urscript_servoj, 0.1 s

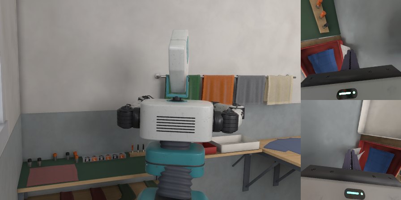R joints 89 21 -91 42 -84 47 -98, 785 -166 147, 59 30 -75, -66 -34 -66, 3. L joints 95 -5 -103 55 -120 81 2, 682 32 146, 59 30 -75, 67 34 66, 3. Torso joints 328. Base. Camera -1260 -23 609, 99 11 -13, 12 -99 2
servoj([1.5549, 0.3703, -1.5841, 0.7415, -1.4716, 0.8259, -1.7149]) # right
rq_move(249) # right
servoj([1.6608, -0.0826, -1.7948, 0.9546, -2.0944, 1.4170, 0.0271]) # left
rq_move(250) # left
set_torso([0.328])
set_base([0.000, 0.000, 0.0000])

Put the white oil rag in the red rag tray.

servoj([1.5401, 0.3666, -1.5865, 0.7355, -1.4738, 0.8190, -1.7188]) # right
rq_move(247) # right
servoj([1.6441, -0.0834, -1.8003, 0.9519, -2.0979, 1.4064, 0.0339]) # left
rq_move(255) # left
